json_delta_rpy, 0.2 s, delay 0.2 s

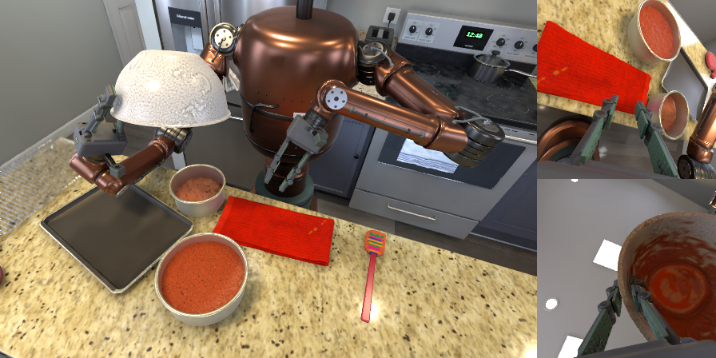R 603 -248 410, -1 58 81, -76 52 -38, 18. L 447 54 136, 43 -36 -83, 2 -91 41, 37. Camera 1029 175 712, -70 -18 -70, -28 96 4

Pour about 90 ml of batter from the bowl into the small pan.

{"right": {"grip": 0.00}}
